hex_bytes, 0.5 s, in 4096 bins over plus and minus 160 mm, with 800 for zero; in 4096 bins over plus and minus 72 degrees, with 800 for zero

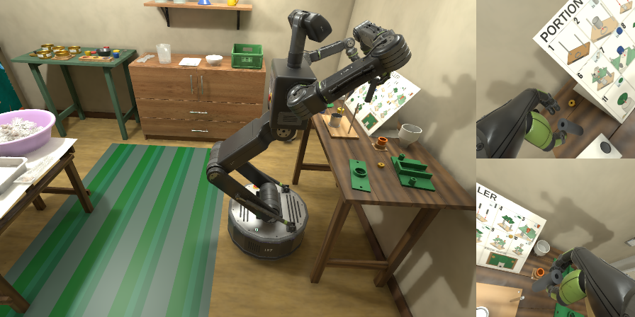R 617 377 1107, 1 100 0, 93 -1 -36, 19, tips 15 29 124, 24 64 125, 7 62 125, -10 42 56, -22 42 51. L 786 538 1641, 0 100 0, -95 0 31, 40, tips 15 -20 124, 24 -74 125, 7 -74 125, -10 -40 66, -21 -39 59. Base. Camera 1476, 2 60 80, 100 -3 0

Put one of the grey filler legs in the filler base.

89D6918707FA7FE7C0F398008008008008008008008008008008008008008008008017FA80280080080096A800800800800800800800800800800800800800800800800800800
